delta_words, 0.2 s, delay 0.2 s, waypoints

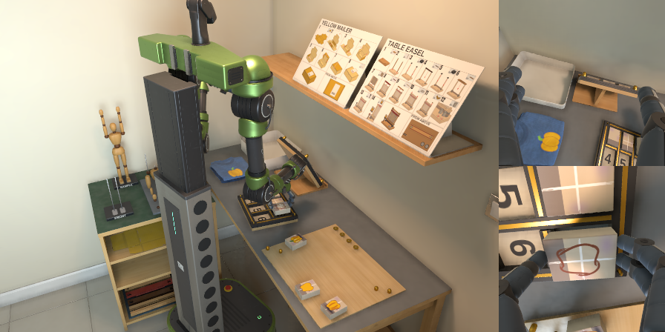R 113 1193 1670, -2 100 6, 96 1 28, 76, tips 0 -48 145, 12 46 146, -12 46 147. L -53 752 2037, 74 55 38, 52 -11 -85, 126, tips 0 75 145, 12 -74 147, -12 -74 147. Base. Camera 1268, -2 50 87, 100 3 0

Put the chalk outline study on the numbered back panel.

R left 1 up 1 away 2 tipaway 0 close 2t500502500i500499500m500498500 L near 1 tipaway 1 B500500500
